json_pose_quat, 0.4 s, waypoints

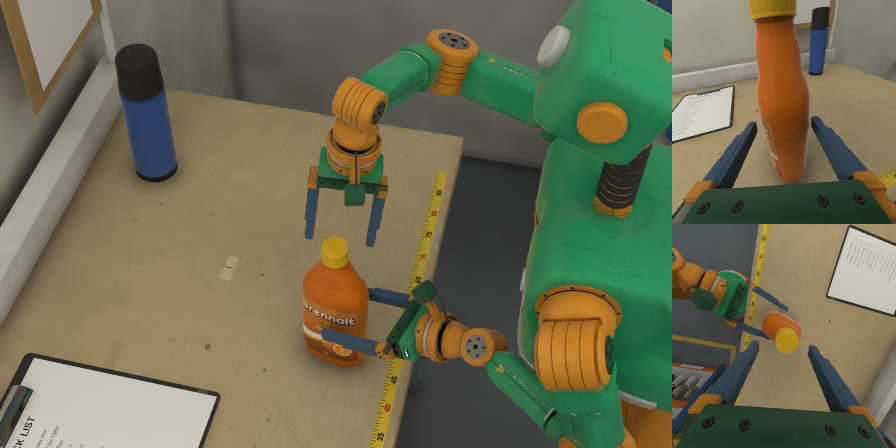R 386 -40 275, 9 8 -99, 98 15 10, 72. L 375 -27 109, 91 -27 -32, -29 -96 0, 80. Camera 175 851 1354, 16 -64 -76, -97 -24 0
{"right": {"position": [0.386, -0.040, 0.275], "rotation": [0.008, 0.650, 0.758, 0.057], "gripper": 0.072}, "left": {"position": [0.375, -0.027, 0.109], "rotation": [0.085, 0.803, -0.117, 0.579], "gripper": 0.080}}

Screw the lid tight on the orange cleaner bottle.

{"right": {"position": [0.359, -0.072, 0.304], "rotation": [0.010, 0.641, 0.747, 0.176], "gripper": 0.078}, "left": {"position": [0.312, -0.010, 0.119], "rotation": [0.081, 0.801, -0.119, 0.580]}}
